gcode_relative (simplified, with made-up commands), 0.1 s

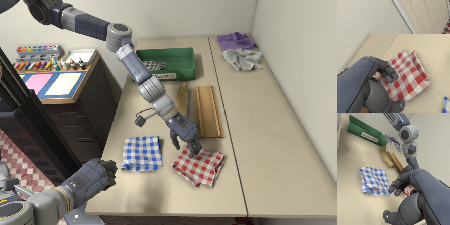R 377 -360 123, 11 34 -93, 52 78 35, 38, tips 15 20 124, 24 73 126, 7 73 125, -10 40 66, -21 39 60. L 601 -205 45, 6 -6 -100, -83 55 -8, 42, tips 15 -18 124, 24 -75 125, 6 -75 125, -10 -40 66, -22 -39 60. Base. Camera 602 -631 641, -8 71 -70, 100 4 -7

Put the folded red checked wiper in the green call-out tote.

T1 G91 G1 X0.0 Y0.0 Z0.0 A0.0 B0.0 C0.0 S38.1
T2 G91 G1 X-0.3 Y0.6 Z-2.7 A-0.1 B-0.4 C0.0 S41.8
